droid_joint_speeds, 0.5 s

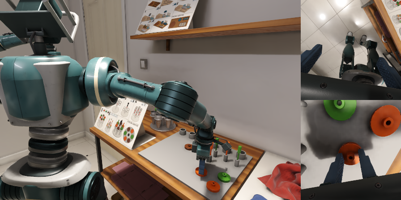R joints 89 135 -120 106 -99 61 -102, 67 -592 33, 0 1 -100, -97 25 0, 30. L joints 124 49 -86 122 125 -102 78, 309 170 389, 0 0 -100, 0 -100 0, 110. Torso joints 465. Base. Camera -552 -432 511, 96 8 -28, 8 -100 -1

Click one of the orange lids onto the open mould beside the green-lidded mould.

[0.00, 0.00, 0.00, -0.01, 0.00, 0.00, 0.00, 1.00, 0.00, 0.00, 0.00, 0.00, 0.00, 0.00, 0.00, 0.00, 0.000, 0.000, 0.000, 0.000]
